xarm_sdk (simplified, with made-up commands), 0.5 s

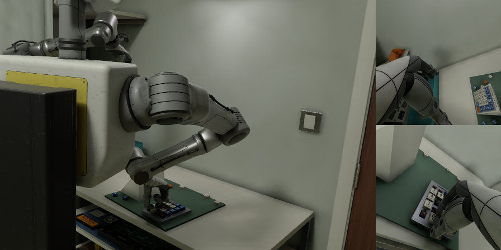R 456 -63 47, 0 0 -100, 87 -49 0, 2, tips 18 38 122, 19 64 124, 7 47 80, -11 43 71. L 591 160 493, 0 0 -100, -100 0 0, 104, tips 9 10 133, 25 -112 135, 6 -113 135, -11 -113 131. Base. Camera -667 -537 621, 93 30 -20, 32 -94 7
right.set_servo_cartesian([455.8, -63.0, 47.0, 179.9, 0.0, 60.8])
right.set_gripper_position(13)
right.move_thumb(17.6, 37.8, 122.2)
right.move_index(18.8, 64.0, 124.0)
right.move_middle(7.0, 47.1, 79.6)
right.move_ring(-10.9, 43.5, 71.1)
left.set_servo_cartesian([590.7, 159.8, 493.1, 179.9, 0.0, -90.0])
left.set_gripper_position(850)
left.move_thumb(8.8, 9.9, 133.1)
left.move_index(24.9, -112.5, 134.8)
left.move_middle(6.5, -112.6, 135.3)
left.move_ring(-11.4, -113.3, 131.3)
base.move(0.0, 0.0, 0.0)

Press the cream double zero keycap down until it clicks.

right.set_servo_cartesian([455.0, -62.9, 35.1, 179.9, 0.0, 60.8])
right.set_gripper_position(0)
right.move_thumb(18.8, 44.5, 122.2)
right.move_index(19.4, 56.2, 123.4)
right.move_middle(6.9, 47.3, 79.9)
right.move_ring(-11.1, 43.3, 70.6)
left.set_servo_cartesian([590.6, 159.7, 493.1, 179.8, 0.0, -90.0])
